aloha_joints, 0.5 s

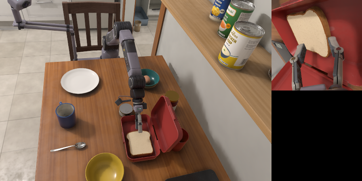R joints -3 43 72 -9 25 -77, 662 20 46, 65 -3 -76, -76 4 -65, 42. Camera 1109 -189 779, -65 25 -72, 24 96 11
[-0.049, 0.747, 1.260, -0.153, 0.438, -1.351, 0.46]

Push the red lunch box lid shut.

[-0.053, 0.639, 1.327, -0.152, 0.463, -1.350, 0.46]
